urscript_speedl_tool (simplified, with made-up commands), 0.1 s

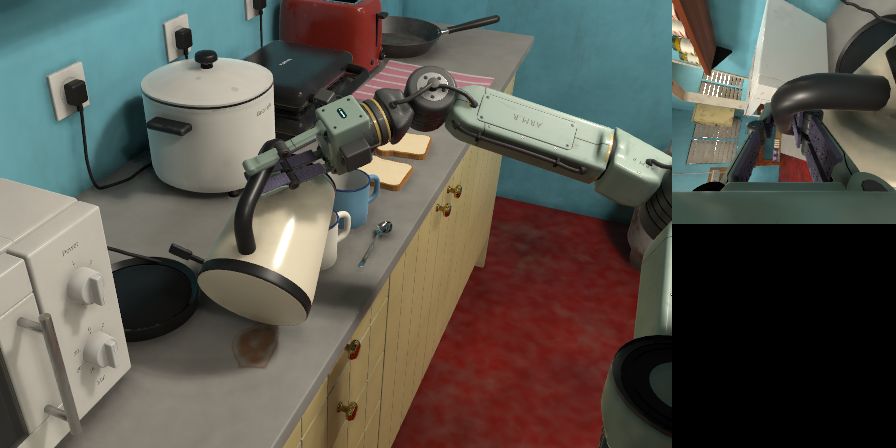R -89 427 777, -89 26 -38, 11 92 38, 22. Camera 681, 1 54 84, 100 -2 0

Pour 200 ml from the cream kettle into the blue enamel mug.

speedl(in_tool([0.000, 0.000, 0.000, 0.00, 0.00, 0.00]), a=5)
rq_move(254)
